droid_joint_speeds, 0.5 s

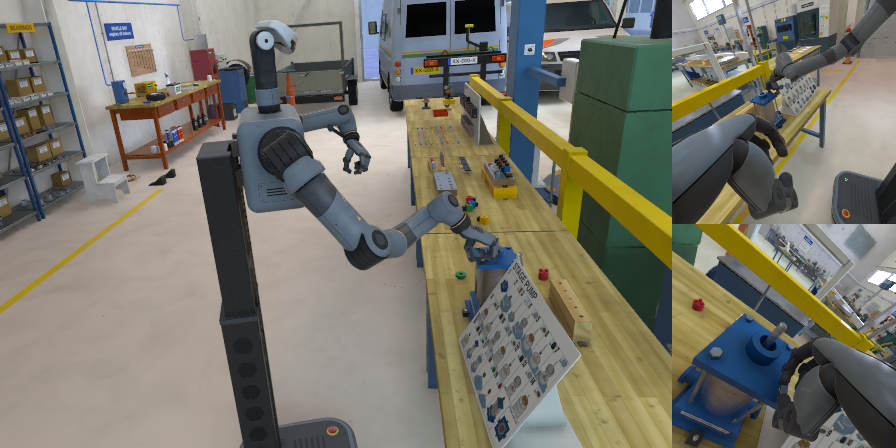R joints 31 23 -49 83 -2 -75 76, 635 -112 223, 6 -3 -100, 93 -35 7, 3, tips 17 32 108, 25 58 109, 6 44 75, -13 40 66. L joints -33 68 33 119 118 -84 -33, 331 380 394, -33 -28 -90, -64 77 0, 10, tips 18 -28 108, 26 -65 109, 6 -44 74, -13 -40 67. Torso joints 913. Base. Camera 46 -1383 933, 11 92 -38, 99 -14 -7

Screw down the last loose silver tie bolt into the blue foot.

[0.02, -0.17, 0.05, -0.13, -0.14, -0.24, 0.26, 1.00, 0.006, 0.040, -0.024, -0.003, -0.040, -0.028, 0.000, 0.000, -0.006, 0.000, 0.000, -0.006, 0.00, 0.00, 0.00, 0.00, 0.00, 0.00, 0.00, 0.89, 0.000, 0.000, 0.000, 0.000, 0.000, 0.000, 0.000, 0.000, 0.000, 0.000, 0.000, 0.000, 0.000, 0.000, 0.000, 0.000]
